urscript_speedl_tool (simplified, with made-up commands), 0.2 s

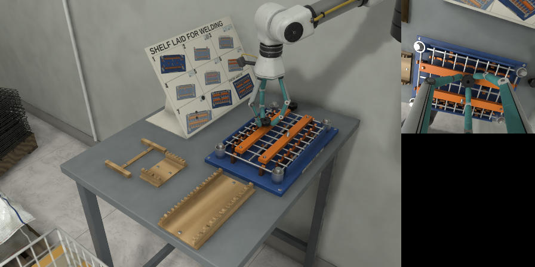R 172 560 924, 0 100 0, 82 0 57, 31, tips 0 -22 202, 20 10 203, -19 12 202. Base. Camera 640, -2 55 84, 100 3 0

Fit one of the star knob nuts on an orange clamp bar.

speedl(in_tool([0.000, 0.000, 0.004, 0.00, 0.00, -0.44]), a=5)
rq_move(207)
set_thumb([0.000, -0.019, 0.003])
set_index([0.023, 0.010, 0.003])
set_middle([-0.019, 0.013, 0.003])
set_base([0.000, 0.000, 0.00])
